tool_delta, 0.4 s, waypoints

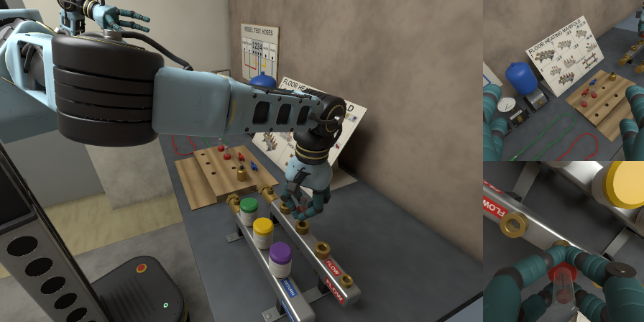R 120 378 391, -1 100 1, -84 -1 54, 0, tips 20 -4 130, 19 6 132, -19 4 130, -19 -6 130. L -359 65 934, 89 44 -15, -28 24 -93, 112, tips 19 66 131, 19 -66 131, -19 -66 131, -19 66 131. Base. Camera 514, -2 54 84, 100 4 0

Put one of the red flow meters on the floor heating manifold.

R535442506501501431501t499525484i500463471m500469475r500533475 L500500500 B500500500
